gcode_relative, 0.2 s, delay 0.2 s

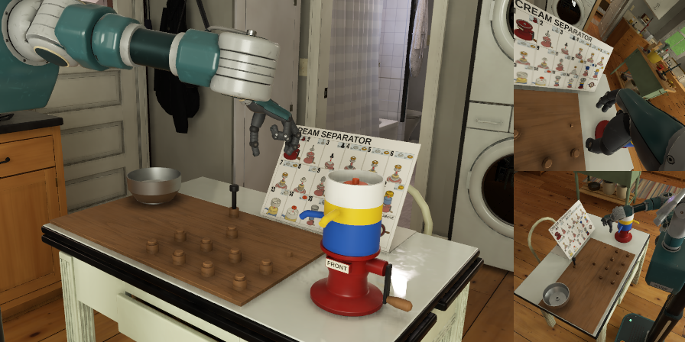R 475 -344 1052, 0 -1 -100, 77 -64 1, 62, tips 14 8 124, 24 86 125, 6 85 125, -10 41 65, -21 40 59. Camera -517 -962 1329, 80 53 -27, 56 -83 2

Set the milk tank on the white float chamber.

G91 G1 X12.2 Y43.7 Z-11.0 A-0.1 B0.1 C3.4 S61.8
